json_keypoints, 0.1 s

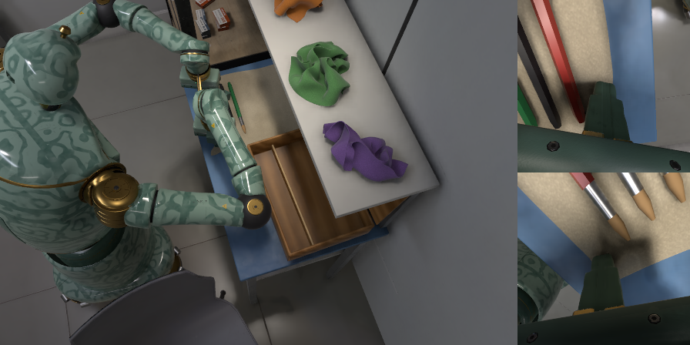R 466 -191 13, 0 0 -100, 64 -77 0, 0. L 542 -40 13, 0 0 -100, -64 77 -1, 0. Base. Camera 156 -701 1144, 27 29 -92, 73 -68 0
{"right": {"points": [466.1, -191.0, 133.3, 459.1, -183.5, 13.3, 472.0, -198.8, 13.3]}, "left": {"points": [541.1, -39.4, 133.3, 535.1, -32.2, 13.2, 548.0, -47.5, 13.3]}, "base": [0.0, 0.0, 0.000]}

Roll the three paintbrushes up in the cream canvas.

{"right": {"points": [467.9, -192.9, 131.7, 460.7, -185.4, 11.8, 473.5, -200.7, 11.7]}, "left": {"points": [542.6, -40.3, 130.6, 536.6, -33.0, 10.6, 549.4, -48.3, 10.7]}}
